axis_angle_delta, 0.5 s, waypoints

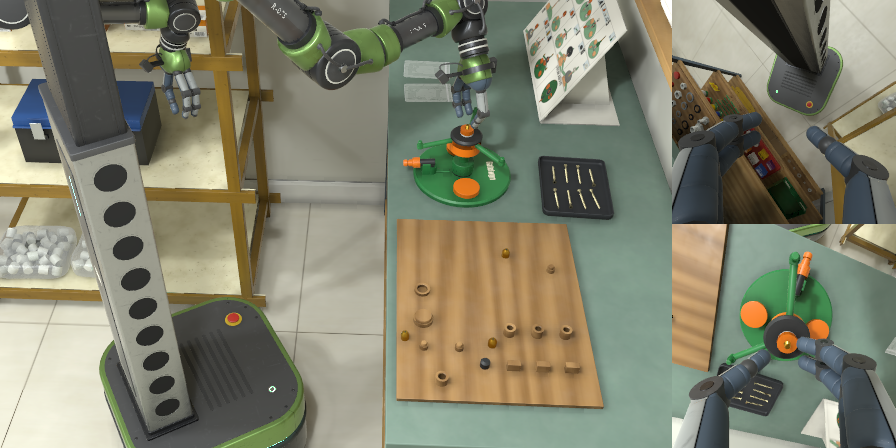R 633 -201 1020, 1 0 -100, 10 100 0, 29, tips 0 -23 145, 12 22 146, -12 23 146. L 116 189 961, -9 -39 -92, -24 90 -36, 49, tips 0 34 146, 12 -32 146, -12 -33 147. Base. Camera -291 -1390 2118, 33 64 -69, 89 -46 -1

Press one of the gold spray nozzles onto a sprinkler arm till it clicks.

right position: -1.3 -5.1 -0.3; rotation: 0.13 -0.29 -0.95 36.6; gripper: 1.7; thumb: 0.0 0.8 -0.2; index: 0.0 -0.6 -0.1; middle: 0.0 -0.7 -0.1
left position: 0.0 0.0 0.0; gripper: 5.0; thumb: 0.0 0.0 0.0; index: 0.0 0.0 0.0; middle: 0.0 -0.1 0.0
base: 0.0 0.0 0.0
